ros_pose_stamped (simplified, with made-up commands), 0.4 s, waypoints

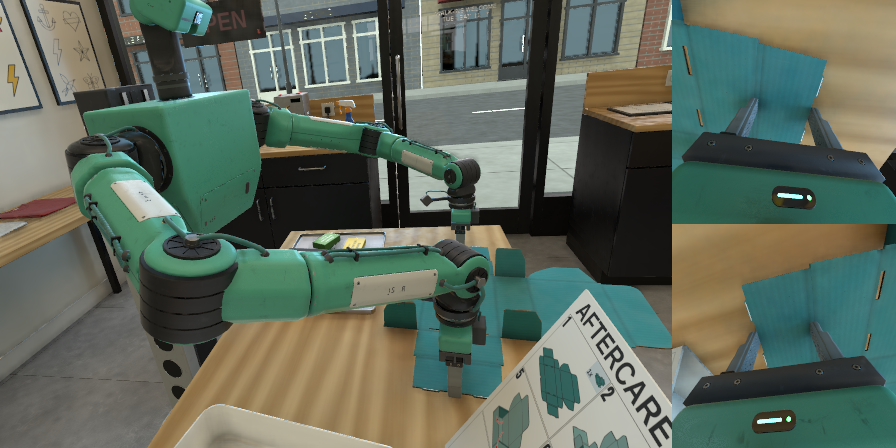R 670 -212 14, 0 5 -100, -3 100 5, 71. L 656 256 14, 0 -5 -100, -3 100 -5, 71. Base. Camera 699 -761 525, -34 86 -38, 94 32 -11
right_pose: {position: {x: 0.6704, y: -0.2118, z: 0.0144}, orientation: {x: 0.016, y: -1.000, z: -0.027, w: 0.002}}
right_gripper: {position: 0.0708}
left_pose: {position: {x: 0.6562, y: 0.2564, z: 0.0145}, orientation: {x: -0.016, y: 1.000, z: -0.027, w: 0.000}}
left_gripper: {position: 0.0708}
base: {forward: 0.0000, left: 0.0000, turn_left: 0.000}

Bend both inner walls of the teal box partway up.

right_pose: {position: {x: 0.6706, y: -0.2060, z: 0.0295}, orientation: {x: 0.016, y: -0.999, z: -0.033, w: 0.001}}
right_gripper: {position: 0.0701}
left_pose: {position: {x: 0.6559, y: 0.2499, z: 0.0305}, orientation: {x: -0.015, y: 0.999, z: -0.033, w: 0.001}}
left_gripper: {position: 0.0700}
